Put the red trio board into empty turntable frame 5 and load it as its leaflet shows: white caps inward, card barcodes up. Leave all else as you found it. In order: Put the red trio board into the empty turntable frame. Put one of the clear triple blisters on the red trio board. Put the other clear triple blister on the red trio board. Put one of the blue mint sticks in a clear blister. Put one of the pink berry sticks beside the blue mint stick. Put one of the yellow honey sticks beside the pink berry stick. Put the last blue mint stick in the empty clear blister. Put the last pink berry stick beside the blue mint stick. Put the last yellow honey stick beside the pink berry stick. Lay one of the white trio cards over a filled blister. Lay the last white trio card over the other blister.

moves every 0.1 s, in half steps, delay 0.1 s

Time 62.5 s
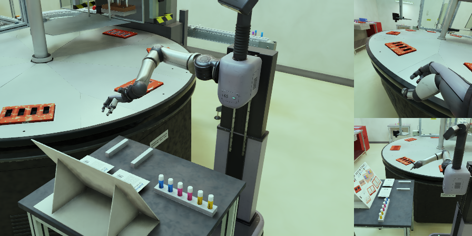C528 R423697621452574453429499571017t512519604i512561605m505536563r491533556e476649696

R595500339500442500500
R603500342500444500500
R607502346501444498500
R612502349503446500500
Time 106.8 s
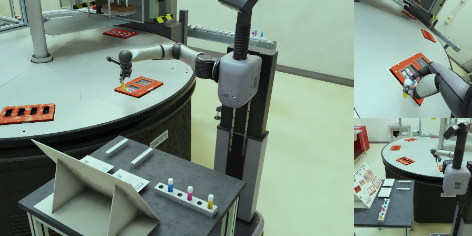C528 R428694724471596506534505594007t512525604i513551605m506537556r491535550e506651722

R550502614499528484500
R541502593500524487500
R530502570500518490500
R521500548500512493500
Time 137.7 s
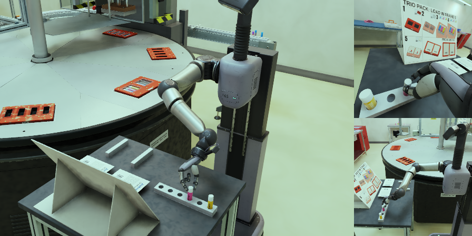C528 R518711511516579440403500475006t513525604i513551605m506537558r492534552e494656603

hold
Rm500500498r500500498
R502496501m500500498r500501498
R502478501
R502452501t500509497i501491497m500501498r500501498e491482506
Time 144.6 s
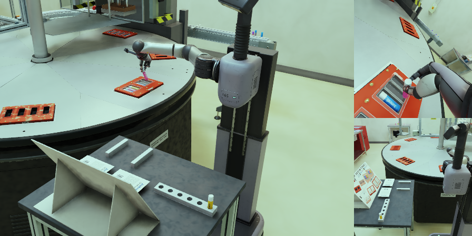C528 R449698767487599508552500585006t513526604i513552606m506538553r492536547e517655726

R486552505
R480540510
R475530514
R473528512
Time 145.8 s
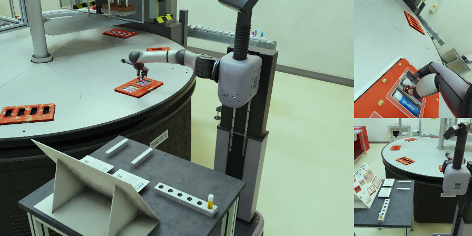C528 R445712770488599507552500585006t513526604i513551606m506538553r492536547e511660724

hold
hold
hold
hold
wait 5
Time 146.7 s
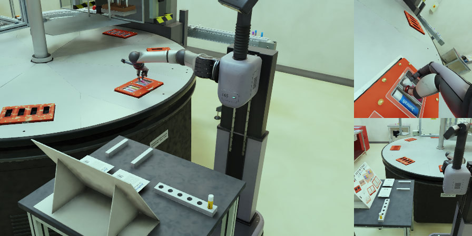C528 R445712770489599507552500585006t513526604i513551606m506538553r492536547e511660724

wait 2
Rt500504499i501496499
Rt500499500i500499500
R501500498t500498500i500502500
Rt500497500i499503500
Rt500497500i500504500
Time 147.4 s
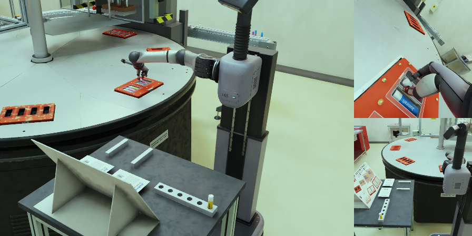C528 R445712770489599507552500585009t513524604i513553606m506538553r492536547e511660724

Rt500493500i500508500m500500502r500499502
Rt500495500m500501503r500499504
Rm500500505r500499504
Ri500501500m500500505r500499505
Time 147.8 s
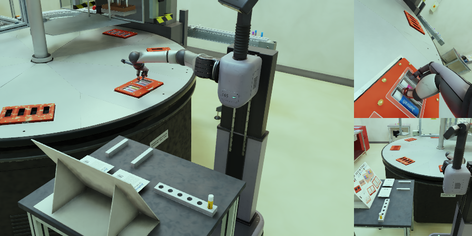C528 R445713770489599507552500585018t513519604i513560606m506538555r492535549e511660724

Rm500499504r500499505
Rm500499504
hold
R501492496m499499502r500500501
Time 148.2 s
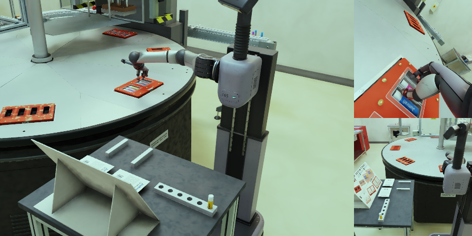C528 R445713770488599507552500585018t513518604i513561606m506537561r492534555e511660724

R501484496
R496466485500498500500m500500501
R489444464500496503500
R477440428501488508500
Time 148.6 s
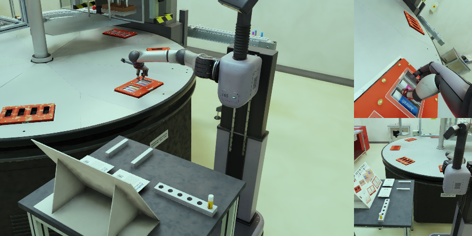C528 R445710769488599507552500585018t513518604i513561606m505536562r492534555e511658724

R462452384500482513500
R449470350502476517500
R441482331501472518500
R437488323502470521500
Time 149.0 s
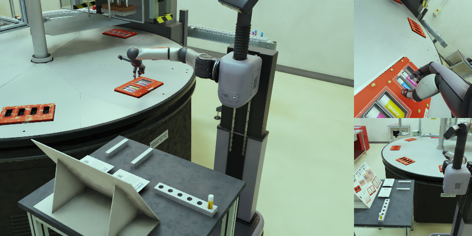C528 R439703752481598507544503590018t513518604i513561606m506537562r492534555e513657725

R438490322500470520500e465518484
R438490322499470522500
R438490322500470520500
R437490323502470521500
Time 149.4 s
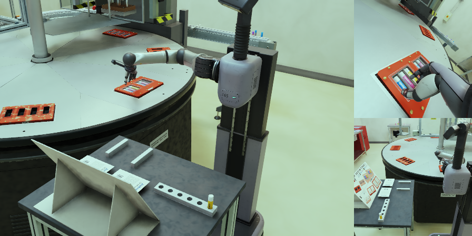C528 R428701724469595503528506596018t513518604i513561606m506537562r492534555e506660722

R438490322502470521500
R438490322499470522500
R440490323499470522500
R444490321500470520500
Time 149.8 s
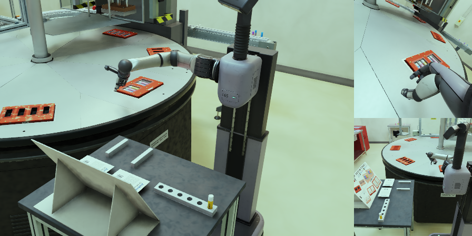C528 R418700697459591498511507599018t513518604i513561606m506537562r492534555e494659715

R449490320500468520500
R459490317500466520500
R470492316500464520500
R483492315500462520500
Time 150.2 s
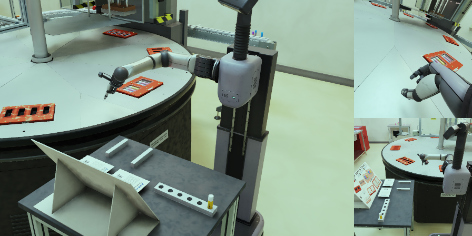C528 R409698668450586490493507600018t513518604i513561606m506537562r492534555e481656703

R497492316498460519500
R512494317500458517500
R526494318498456516500
R542496319499454514500
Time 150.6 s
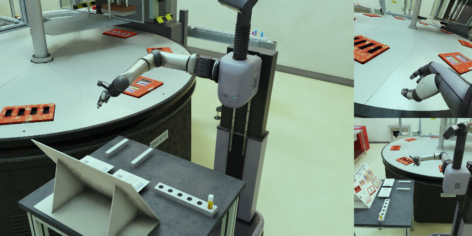C528 R408697639445581479472506596018t513518604i513561606m506537562r492534555e472651690

R555496322498454513500
R569498327499452512500
R580498333500452510500e476486412
R592498339500452507500
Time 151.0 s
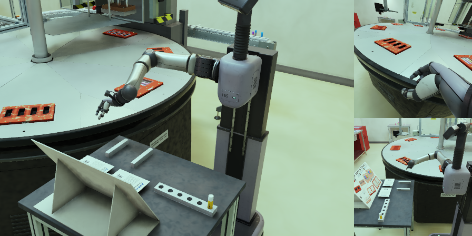C528 R417697611446577465449503586018t513518604i513561606m506537562r492534555e467647675

R602498346500452507500
R611498354501452506500
R619500360499452504500
R626502364500452503500
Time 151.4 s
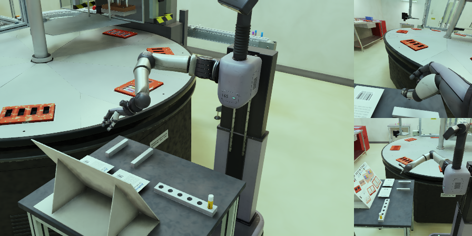C528 R432697586454575452428500570018t513518604i513561606m506537562r492534555e465645660

R632502369500452503500e506494405
R638502375500452503500e512498404
R644502380502454501500e519498397
R648502385502454501500e526500395
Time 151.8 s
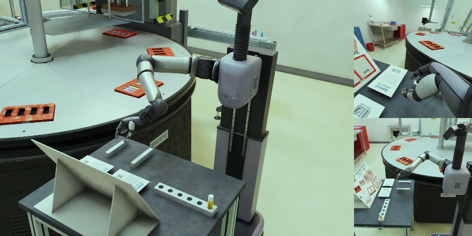C528 R453697565466574442413499549018t513518604i513561606m506537562r492534555e467644645

R650502389501456498500
R652502393501456498500
R655502396501456498500
R655502399503456500500
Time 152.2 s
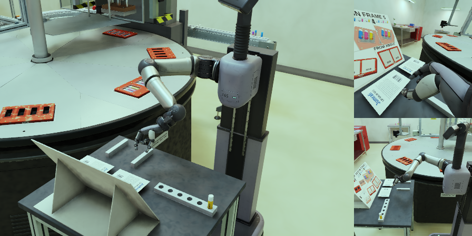C528 R477698548481575437404499527018t513518604i513561606m506537562r492534555e473644628

R658502398503456500500e559510404
R657504400501456498500e566510407
R653504402501458498500e574510411
R645502406501460498500e574506421
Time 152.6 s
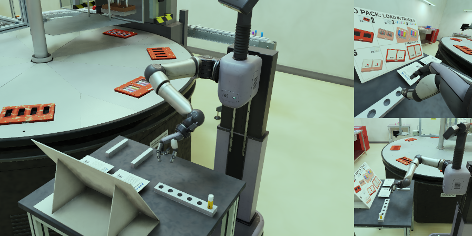C528 R501699531497576435400499504018t513518604i513561606m506537562r492534555e483645613

R633502415501462498500e571512431
R617500427501468498500
R597500440501472498500
R575500453501480498500
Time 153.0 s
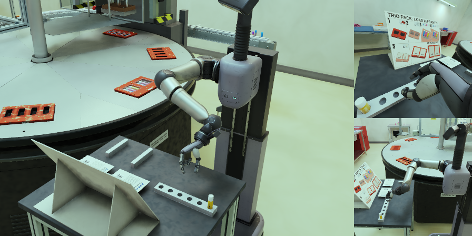C528 R522699518510577437401500484018t513518604i513561606m506537562r492534555e494647602

R555500466500484500500
R536500479500490500500
R520498490
hold
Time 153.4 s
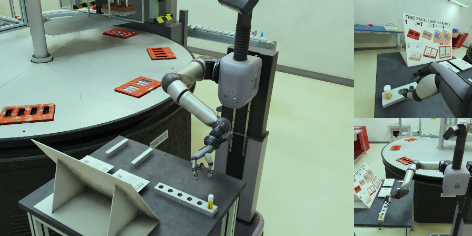C528 R531700513515577438403500476018t513518604i513561606m506537562r492534555e499647599

hold
hold
hold
hold
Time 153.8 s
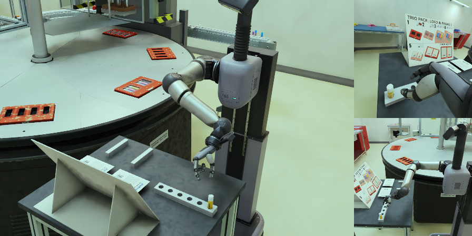C528 R531700512516577438403500475018t513518604i513561606m506537562r492534555e499647599

hold
R502500504
hold
hold
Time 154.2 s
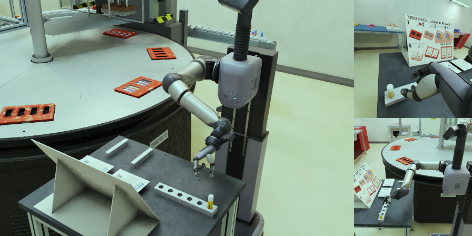C528 R531700513516577438403500475018t513518604i513561606m506537562r492534555e499647599

hold
hold
R508508486
R515518469502498501500
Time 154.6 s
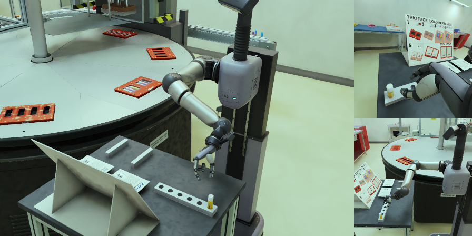C528 R531700513516577438403500475018t513518604i513561606m506537562r492534555e499647599

R526536445504498501500
R531550431
R528554439
R521552458502500501500
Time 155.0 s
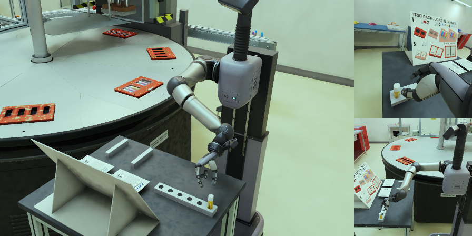C528 R535706504516578440403500475018t513518604i513561606m506537562r492534555e509652594

R510536480
hold
hold
hold
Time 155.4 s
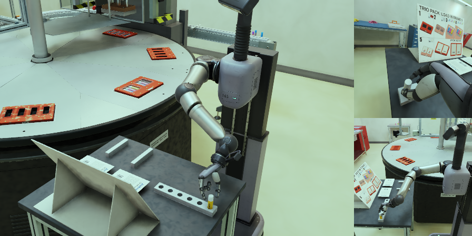C528 R537711501516579440403500475018t513518604i513561606m506537562r492534555e513656593

hold
hold
Rt500505500i500493500
Rt500511500
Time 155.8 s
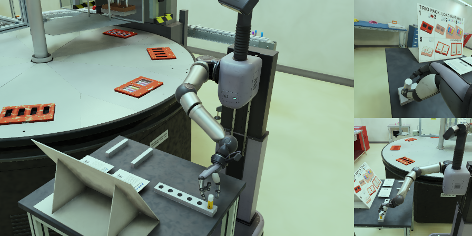C528 R537711500516579440403500475018t513518604i513561606m506537562r492534555e513656593

Ri500493499
Rt500504500i500494499
Ri500497499
Rt500504498i501493498m500500499r500500499
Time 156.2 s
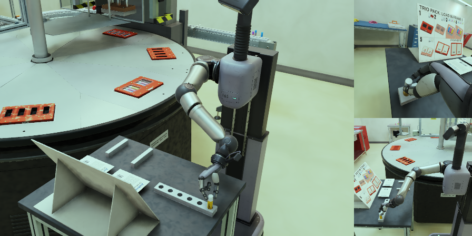C528 R537711500516579440403500475007t513526605i513554605m506537562r492534555e513656593

Rt501510497i502490497m500500497r500500497
Rt501512496i502489497
Rm500500497
Rm500500497r500500498
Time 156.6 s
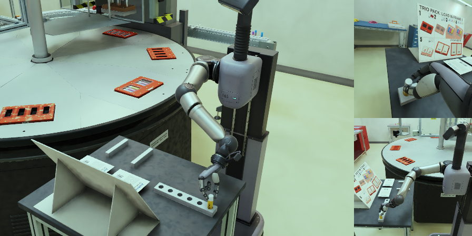C528 R537711500516579440403500475005t513526604i513552605m506537560r492534553e513656593

Rr500500498
Rt501510497m500500497r500500498
hold
Rm500500497r500500498
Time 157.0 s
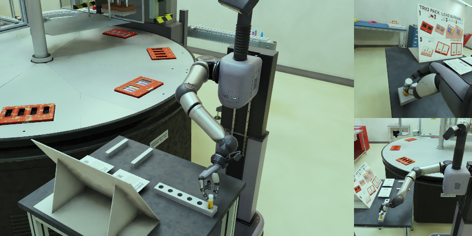C528 R536711500516579440403500475005t513527604i513552605m506537556r492534551e513656593

hold
hold
Rm500501498r500501498
hold
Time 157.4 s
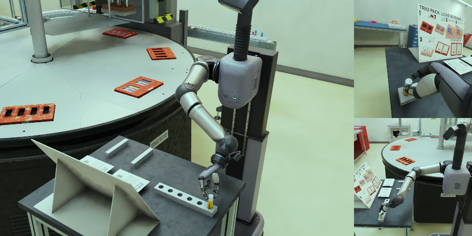C528 R537711500516579440403500475005t513527604i513552605m506537554r492534549e513656593

hold
hold
Rt502510497r500501499
hold
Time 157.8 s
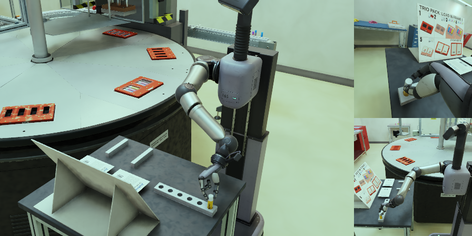C528 R537711500516579440403500475006t513527604i513552605m506538553r492535547e513656593

hold
hold
hold
hold
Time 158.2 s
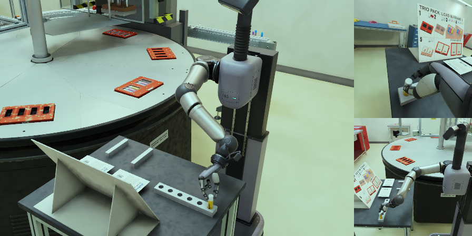C528 R537711500516579440403500475006t513527604i513552605m506538552r492536546e513656593

hold
hold
hold
R502476501
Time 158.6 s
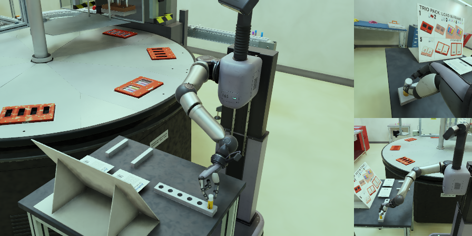C528 R537711500516579440403500475006t513527604i513552605m506538552r492536546e513656593

R502448501t501508498i501490497r500501500
R500408503i501491497
R492382511500502500500e474440508
R460390540500512500500e444440525
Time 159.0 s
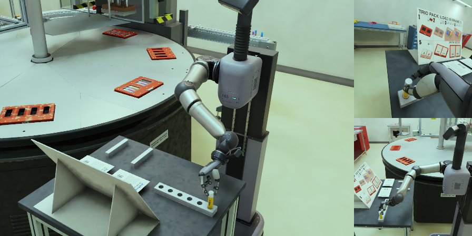C528 R537703500516579440403500475006t513526604i513552605m506538552r492537546e511650593

R425416574500522500500t501508498i501492498e416452542
R392450604500532500500e400458558
R375476621500538500500e391472573
R369490629500540500500
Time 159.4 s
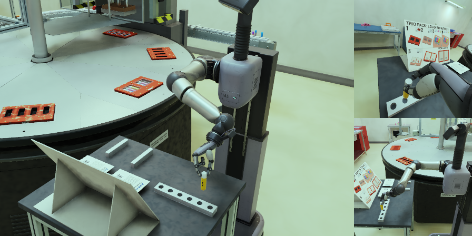C528 R525690511509579439401500486006t513526604i513552605m506538552r492537546e497642601

R366496632499542502500
R365498631499542502500
R365500631499542502500e415496601
R365500631500542500500e422498609
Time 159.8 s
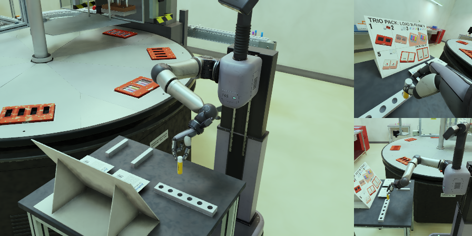C528 R503689531495578437400500508006t513526604i513552605m506538552r492537546e481640615

R364500633502542501500e429506612
R365500631502544501500
R366500632502544501500
R366502632500542500500
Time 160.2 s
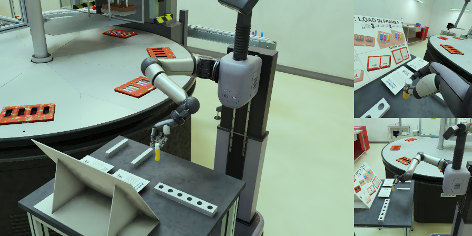C528 R481689552481578440405500530006t513526604i513552605m506538552r492537546e471640633

R368500631500542500500
R368498631499542502500
R369498629500542500500e486520626
R371498633500542500500
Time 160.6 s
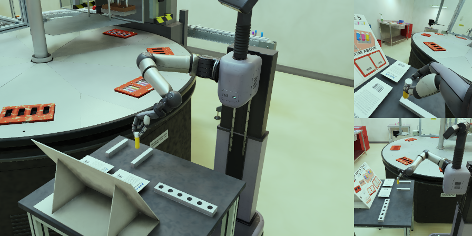C528 R459689572468578446414500550006t513526604i513552605m506538552r492537546e466642654

R374500636500542500500
R381498640500544500500
R387500645501544498500
R395498651501546498500
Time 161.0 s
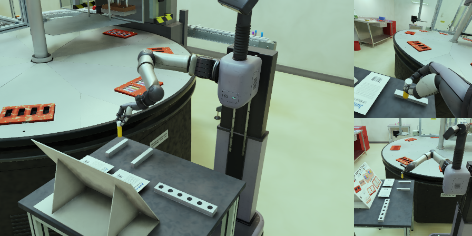C528 R439689594457578454427500569006t513526604i513552605m506538552r492537546e467646673

R401500656501546496500
R411500663501546496500
R420500667502546494500
R432500671500546493500
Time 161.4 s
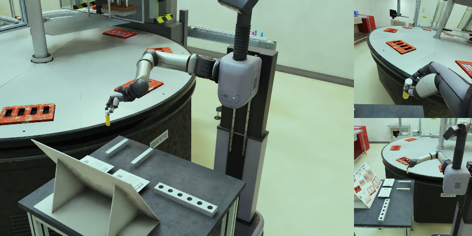C528 R422689619449579466446502584006t513526604i513552605m506538552r492537546e472651689

R441500676502546491500e548528583
R455502678500544490500
R467502682501544488500
R480502684501544488500
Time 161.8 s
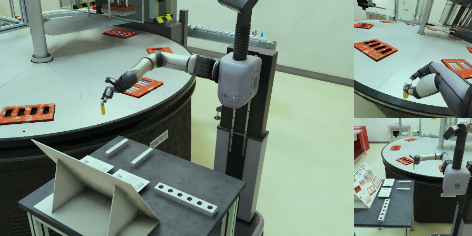C528 R413690647446582479468504595006t513526604i513552605m506538552r492537546e480655701

R491502686501544488500
R504502685500542487500
R517504685501542486500
R530504684499540484500
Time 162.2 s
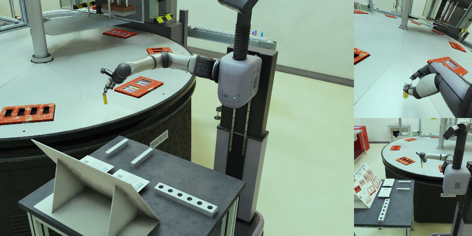C528 R411691676449585491491505599006t513526604i513552605m506538552r492537546e490660711

R541504683500538483500
R552504678499536482500
R560504677499536482500
R568504673499534482500
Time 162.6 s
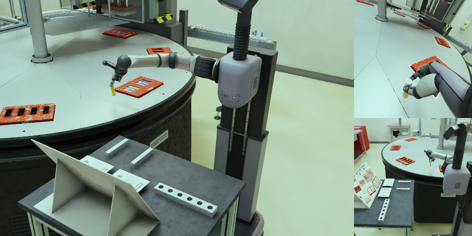C528 R417692706456590500512506599006t513526604i513552605m506538552r492537546e501662718

R575504671499532482500
R583504666499530482500
R588504663499530482500
R592504658499528482500
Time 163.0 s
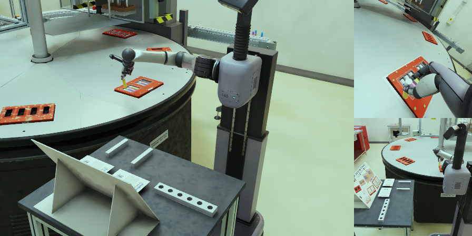C528 R429693733466594506530505595006t513526604i513552605m506538552r492537546e512662724

R594504652499528482500
R588504640498524483500
R581504625499522484500
R567502605500518487500
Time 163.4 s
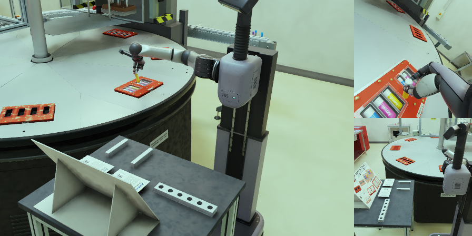C528 R443694757477597508543503590006t513526604i513552605m506538552r492537546e519660726

R556502586500516490500
R541500563499512492500
R529500544499508494500
R518498523
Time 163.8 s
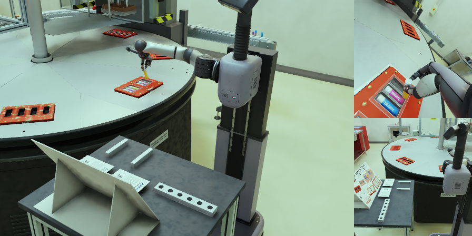C528 R452695771483598509551501586006t513526604i513552605m506538552r492537546e521658727

R510498510501502498500
hold
hold
hold
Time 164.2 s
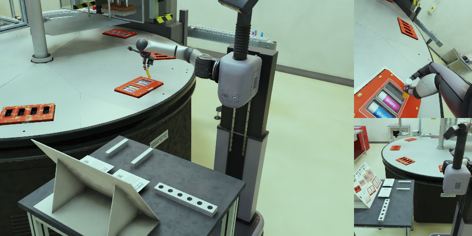C528 R454695774484598509552500585006t513526604i513552605m506538552r492537546e521658727

hold
hold
hold
R499498494
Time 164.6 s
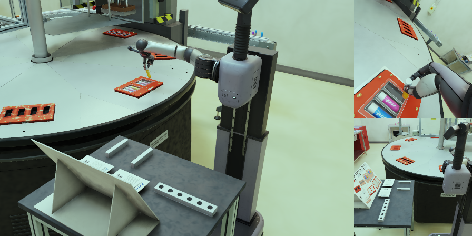C528 R454695774484598509552500585006t513526604i513552605m506538552r492537546e521658727

hold
hold
hold
R501496496
